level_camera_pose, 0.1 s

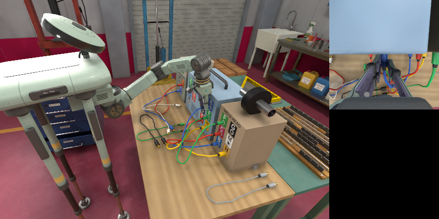R 215 509 769, 22 97 6, 25 0 -97, 17. Base. Camera 1549, 0 57 82, 100 0 0
R554627442522597506525500403017 B500500500

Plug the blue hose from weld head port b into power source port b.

R558627444525597506525500403000
